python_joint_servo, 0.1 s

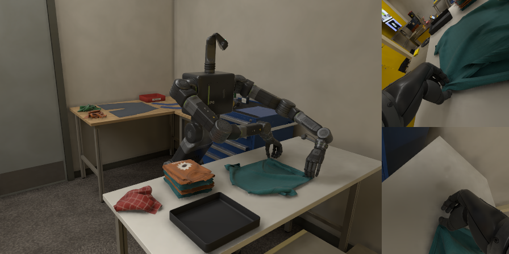R joints 56 -9 -91 79 51 -52 8, 302 254 822, 0 -2 -100, 13 99 -2, 18, tips 15 30 124, 21 63 125, 4 63 125, -12 63 121, -27 65 109. L joints 65 31 -77 42 119 -63 -85, 577 219 823, 2 -9 -100, -21 97 -9, 18, tips 15 -30 124, 21 -64 125, 4 -63 125, -13 -64 121, -27 -66 110. Torso joints 343. Base. Camera 1303 -1098 1482, -77 57 -29, 59 81 2
right.servo_j([0.981, -0.158, -1.588, 1.373, 0.884, -0.909, 0.141])
right.gripper.move(0.018)
right.move_thumb(0.015, 0.030, 0.124)
right.move_index(0.021, 0.063, 0.125)
right.move_middle(0.004, 0.063, 0.125)
right.move_ring(-0.012, 0.063, 0.121)
right.move_little(-0.027, 0.065, 0.109)
left.servo_j([1.131, 0.533, -1.336, 0.726, 2.081, -1.094, -1.476])
left.gripper.move(0.018)
left.move_thumb(0.015, -0.030, 0.124)
left.move_index(0.021, -0.064, 0.125)
left.move_middle(0.004, -0.063, 0.125)
left.move_ring(-0.013, -0.064, 0.121)
left.move_little(-0.027, -0.066, 0.110)
torso.move(0.343)
base.move(0.000, 0.000, 0.000)

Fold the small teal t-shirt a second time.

right.servo_j([0.960, -0.138, -1.579, 1.382, 0.872, -0.855, 0.130])
right.gripper.move(0.025)
right.move_thumb(0.015, 0.026, 0.124)
right.move_index(0.021, 0.067, 0.125)
right.move_middle(0.004, 0.068, 0.125)
right.move_ring(-0.012, 0.067, 0.121)
right.move_little(-0.027, 0.070, 0.109)
left.servo_j([1.153, 0.537, -1.371, 0.755, 2.033, -1.082, -1.420])
left.gripper.move(0.025)
left.move_thumb(0.015, -0.026, 0.124)
left.move_index(0.021, -0.068, 0.125)
left.move_middle(0.004, -0.067, 0.125)
left.move_ring(-0.013, -0.068, 0.122)
left.move_little(-0.027, -0.070, 0.110)
